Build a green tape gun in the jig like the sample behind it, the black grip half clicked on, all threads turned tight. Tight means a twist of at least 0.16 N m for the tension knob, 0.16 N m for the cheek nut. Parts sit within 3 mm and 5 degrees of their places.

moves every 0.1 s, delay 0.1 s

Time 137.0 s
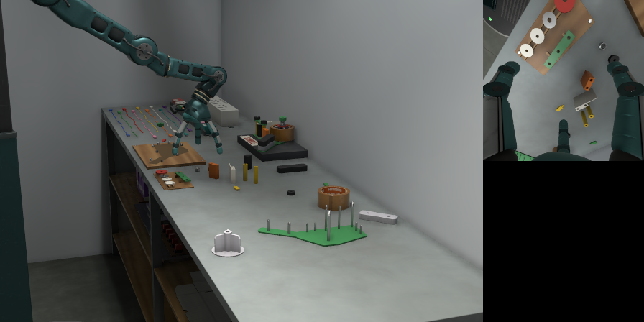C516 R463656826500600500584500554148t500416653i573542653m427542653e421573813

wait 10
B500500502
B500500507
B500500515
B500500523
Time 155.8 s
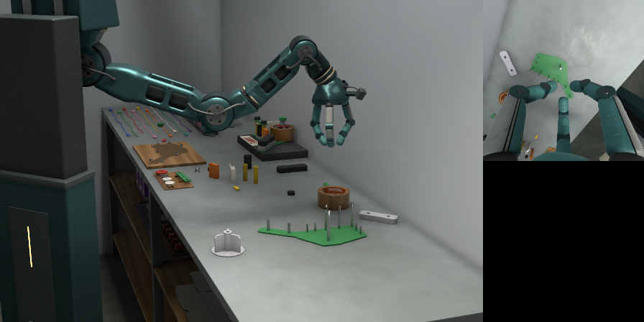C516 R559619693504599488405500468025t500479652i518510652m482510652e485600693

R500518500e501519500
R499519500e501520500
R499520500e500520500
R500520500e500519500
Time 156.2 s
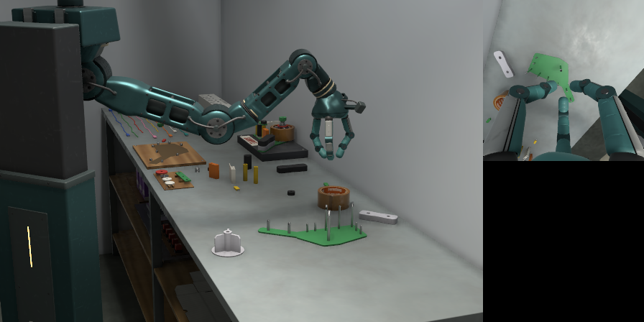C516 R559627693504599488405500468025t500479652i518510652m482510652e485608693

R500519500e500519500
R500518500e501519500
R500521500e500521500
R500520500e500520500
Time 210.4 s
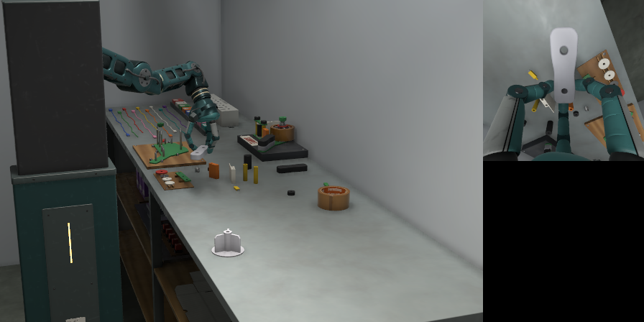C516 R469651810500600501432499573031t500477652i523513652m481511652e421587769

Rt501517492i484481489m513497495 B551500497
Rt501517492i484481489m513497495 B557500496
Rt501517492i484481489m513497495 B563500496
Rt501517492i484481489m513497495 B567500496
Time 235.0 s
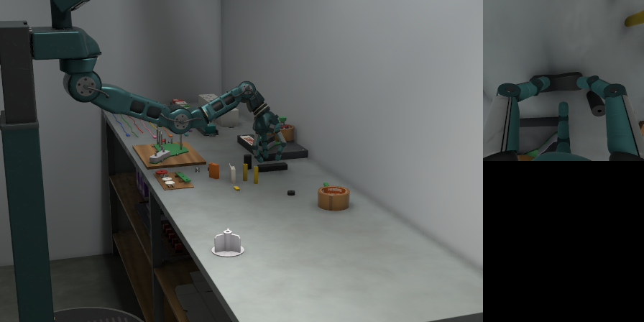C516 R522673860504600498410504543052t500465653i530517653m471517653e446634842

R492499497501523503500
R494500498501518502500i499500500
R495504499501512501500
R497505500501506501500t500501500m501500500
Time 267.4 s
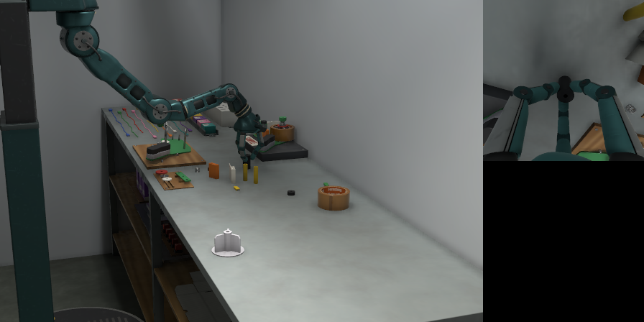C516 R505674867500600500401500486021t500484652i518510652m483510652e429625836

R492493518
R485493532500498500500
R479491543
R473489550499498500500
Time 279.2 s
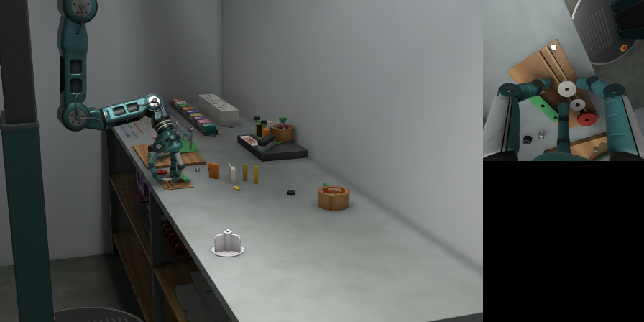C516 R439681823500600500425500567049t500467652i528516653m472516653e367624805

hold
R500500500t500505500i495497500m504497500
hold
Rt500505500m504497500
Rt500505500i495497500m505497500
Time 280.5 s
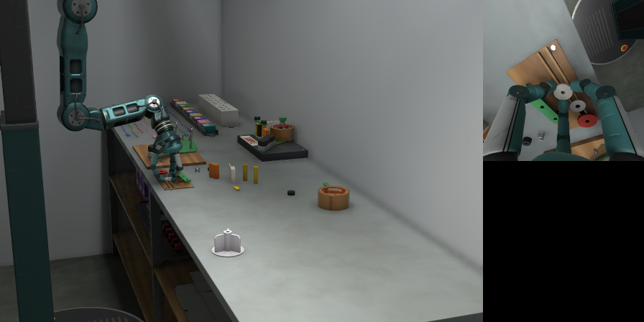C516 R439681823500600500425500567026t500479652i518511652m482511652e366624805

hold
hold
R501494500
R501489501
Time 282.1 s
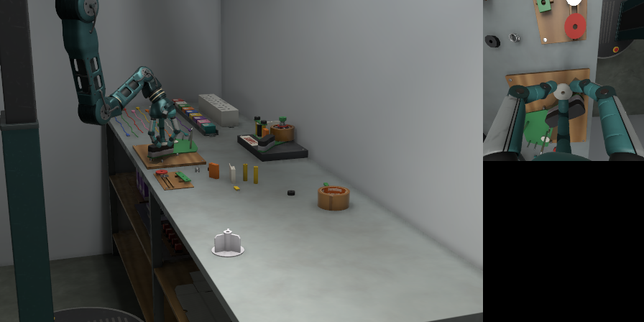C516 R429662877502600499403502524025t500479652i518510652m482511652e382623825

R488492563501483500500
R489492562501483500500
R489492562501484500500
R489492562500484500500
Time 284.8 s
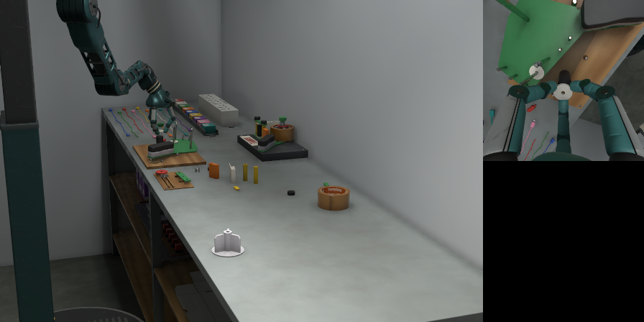C516 R419665927501600499402500478025t500479652i518510652m482511652e386607860

R500503500
hold
hold
Rt500507497i490494495m509494496
Rt500503499i497498499m503498499
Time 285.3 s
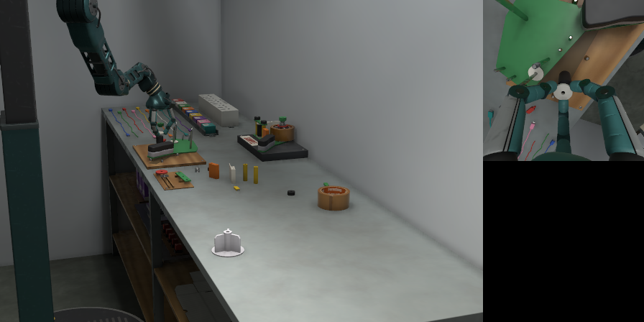C516 R419667927501600499402500478025t500479652i518510652m482511652e386607860

Rt500499500i501500500m499500500
Rt500499500i501501500
Rt500498500i501501500m499501500
Rt500498500i502501500m498501500
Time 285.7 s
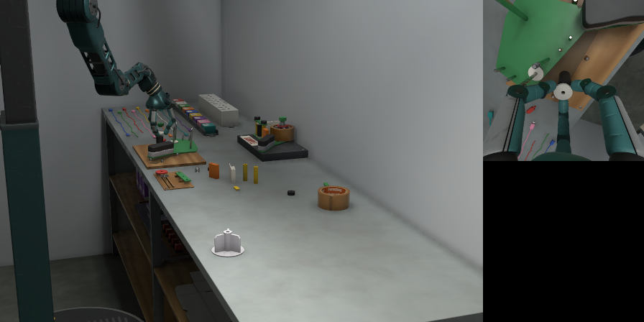C516 R419667927501600499402500478030t500477652i520511653m480512652e386607860

Rt500497500i503502500m497502500
hold
Rt500498500i502501500
hold
Rt500499500
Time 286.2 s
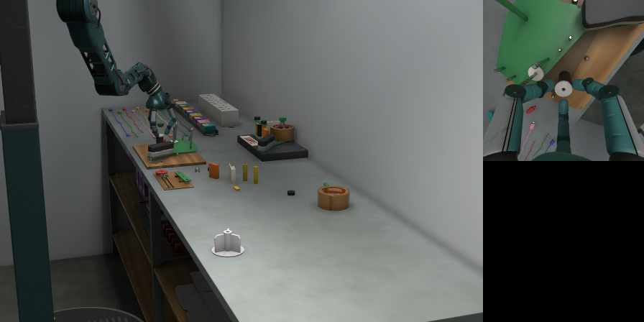C516 R419667927501600499402500478037t500473652i523514653m477513653e386607860

hold
Ri501500500
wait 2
R500502500500501500500
R500503500500502500500
R500503500500503500500
R500503500501503500500
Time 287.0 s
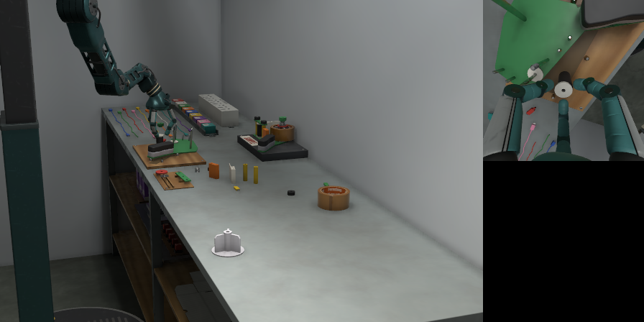C516 R419668927501600499402500481037t500473652i524514653m477513653e386607860

R500503499501503500500
R500504499500503500500
R500503498500503500500
R500502498501503501500
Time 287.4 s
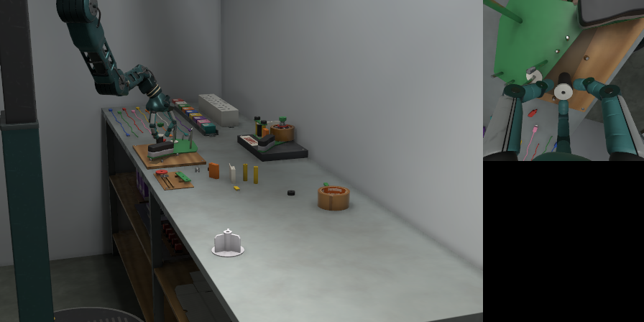C516 R419669927501600500401501485038t500473652i524514653m477513653e386606861

R499501498
R500500499500502500500
R500500499
hold
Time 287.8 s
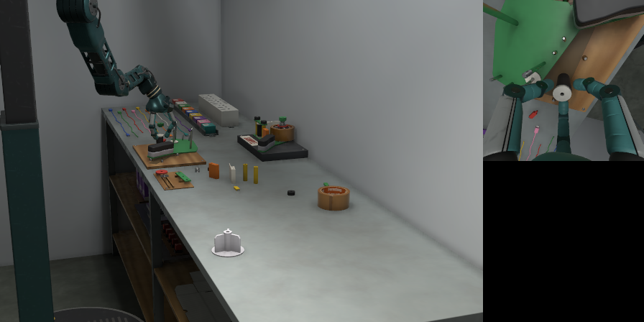C516 R419669926500600500401500488038t500473652i524514653m477513653e386607860

hold
Rt500501500i498499499m501499499
Rt500504499i494496498m506497498
Rt500502500i498499500m502499500
Rt500501500i498499500m502499500
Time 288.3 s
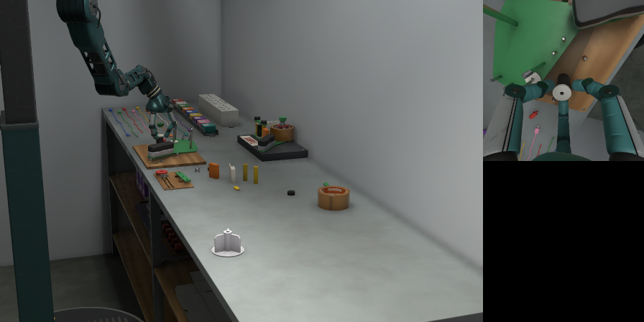C516 R419669926500600500401500488031t500476652i520512652m480512651e386607860

Rt500504499i495497498m505497498
Rt500505499
Rm504498499
Ri497498499
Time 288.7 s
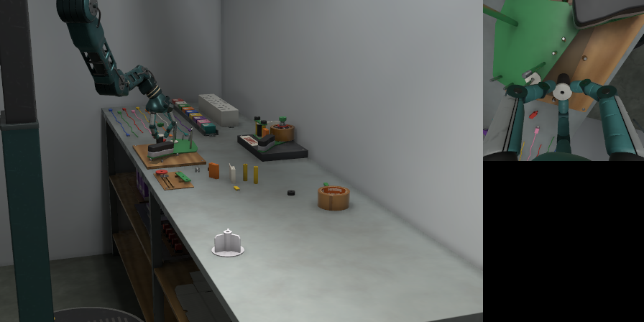C516 R419669926500600500401500488027t500477652i518510651m481511651e386607860

Rt500503499i498499500
Rt500502499i499499500m502499499
Rt500501499i499500500m501499499
Ri501500500m500499500
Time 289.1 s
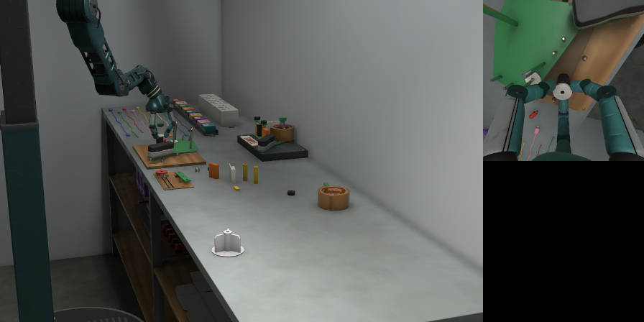C516 R419669926500600500401500488028t500477652i518511652m481511651e386607860

R499500499m499500500
Ri499500500m501499500
R499500499t500502500i497498499m503498499
Rt500504499i495497498m505497498
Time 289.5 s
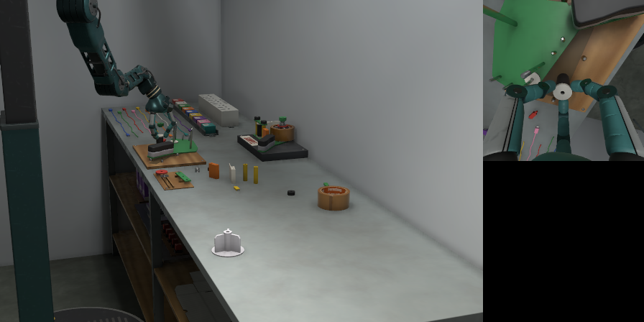C516 R419669926500600500401500488028t500477652i519511652m481511652e386607860

R499500500i496498498
Rt500503499i498499499m503498499
Ri499500500m502499500
Rt500502500m501499500
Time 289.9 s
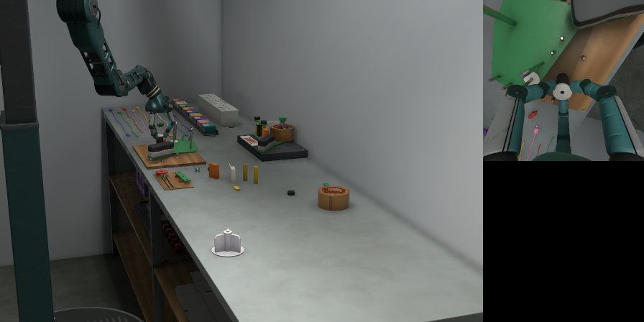C516 R419669926500600500401500488027t500477652i518511651m481511652e386607860

Rt500501500i499500500m501499500
Rt500500499m500500499
Rt500499500i500500499
Rt500498500i501501500m499501500
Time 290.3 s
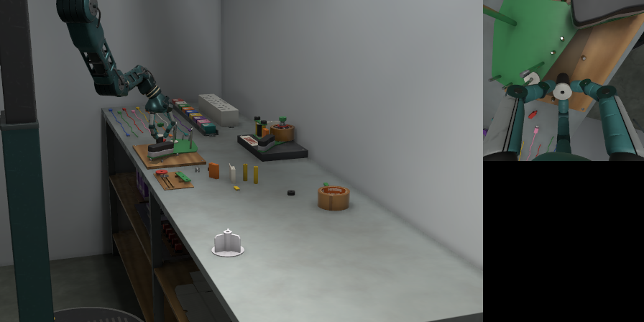C516 R419669926500600500401500488029t500476652i519511652m481511652e386607860

Rt500498500i502501500m498501500
Rt500498500i502501500
Ri503502500m498501500
Rt500499500m498501500
Ri502501501m498501501
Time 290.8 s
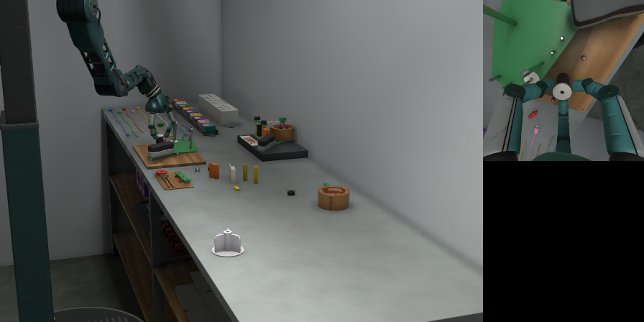C516 R419669926500600500401500488036t500473652i522513652m478513652e386607860

Ri502501501m498501501
R501502500
R501506500
R501508500
R501507500
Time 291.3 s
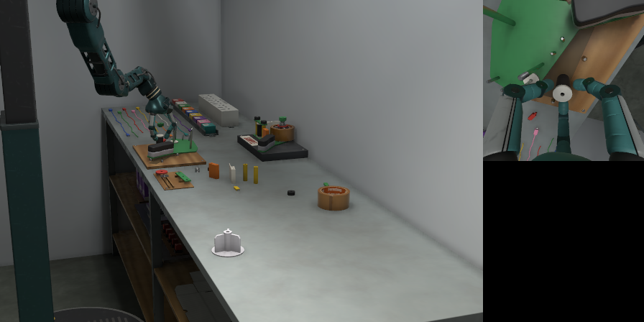C516 R419671926500600500401500488037t500473652i523513652m477513653e386607860

R501504500
hold
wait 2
Rt500504500i496498500m504497500
hold
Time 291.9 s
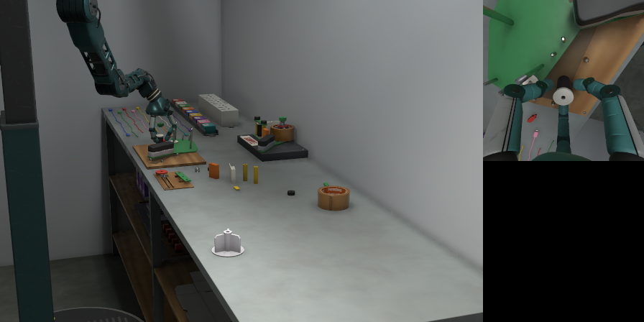C516 R419672926500600500401500488036t500474652i523513652m477513653e386607860

Rt500504500i496498500m505497500
Rt500504500i496498500m505497500
Rt500504500i496498500m505497500
Rt500504500i496497500m505497500
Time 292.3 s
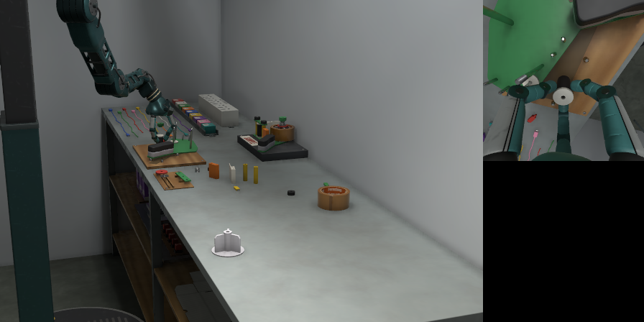C516 R419672926500600500401500488025t500479652i518511653m483510653e386607860

Rt500501500i498499499m503498499
Rt500505498i492496496m508495496
R500501500t500509495i487493493m513492492
Rt500510495i486492493m514492492
hold
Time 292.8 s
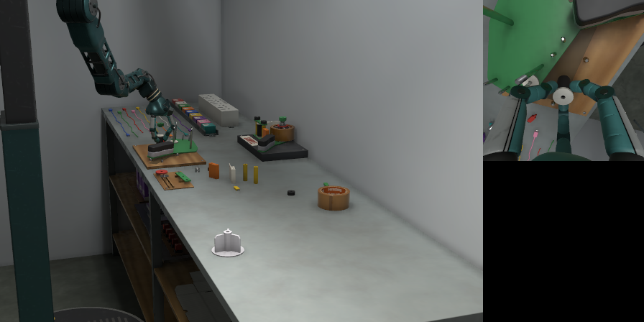C516 R419672926500600500401500488022t500481652i517510652m484509653e386607860

hold
R500493500
R499487499
R495487496
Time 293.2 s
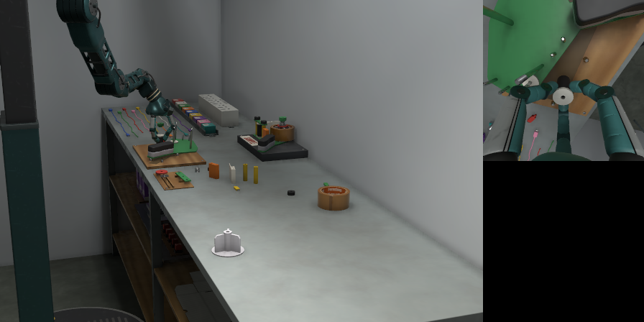C516 R419671926500600500401500488022t500481652i517510652m484509653e386607860

R490491493
R486495491
R484498490
R484500490
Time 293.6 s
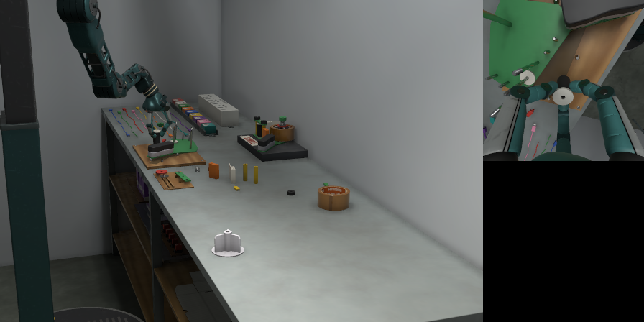C516 R415667923500600500401500488022t500481652i517510652m484509653e383610856

R484501490
R484502490
R485503491
R490508494
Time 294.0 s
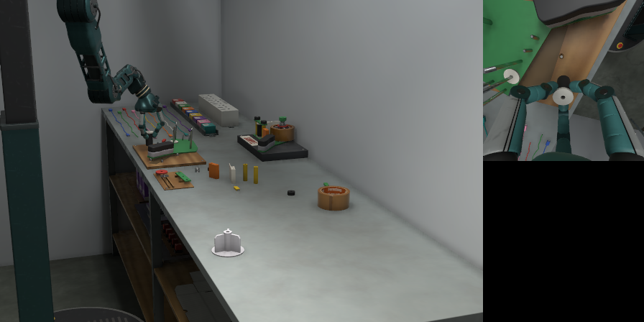C516 R408668919500600500401500488022t500481652i517510652m484509653e380613851

R496511498
R499511499
R500507500
R500504500
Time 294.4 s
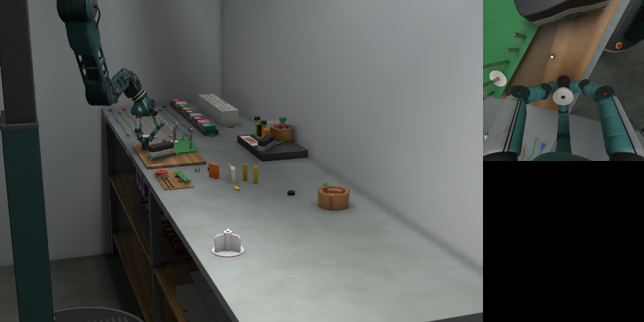C516 R406672918500600500401500488022t500481652i517510652m484509653e380614850

hold
hold
Rt500504498i493496497m507496496
Rt500501500i499500500m501500500
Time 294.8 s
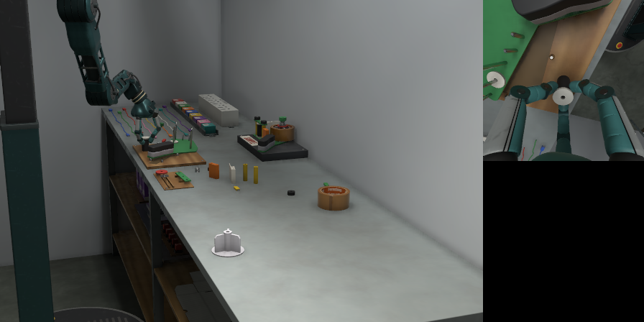C516 R406672918500600500401500488022t500481652i517510652m484509653e380614850

Rt500499500i501500500m499500500
Rt500498500i501501500m499501500
Rt500498500i502501500m498501500
Rt500497500i502501500m498501500
Rt500495500i505503500m494504500
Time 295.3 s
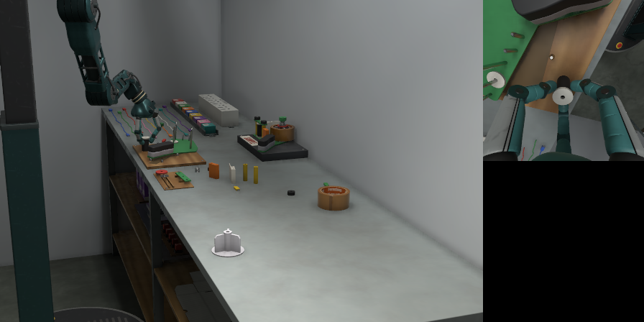C516 R406673918500600500401500488028t500477652i520511653m481511653e380614850

hold
hold
Rt500498501
hold
Rt500499500
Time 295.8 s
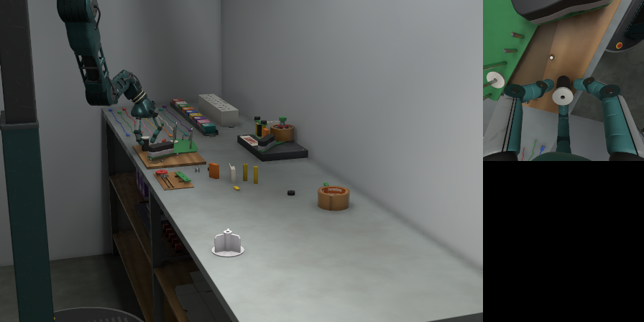C516 R406673918500600500401500488039t500472652i524514653m476514653e380614850

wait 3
R500497500
R500491500e500491500
R500483500e500482500
R500476500e500477500
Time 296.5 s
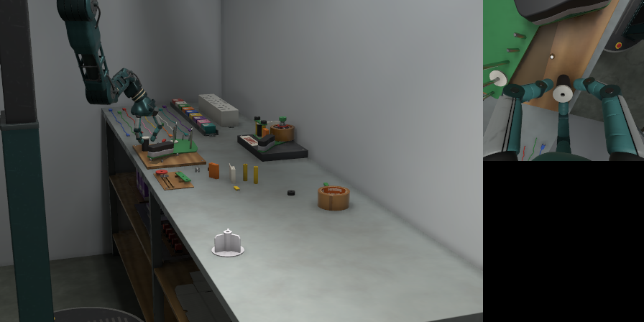C516 R406669918500600500401500488039t500472652i524514653m476514653e380610850

R500473500e500478500
R500475500e500479500
R500479500e500479500
R500484500e500479499
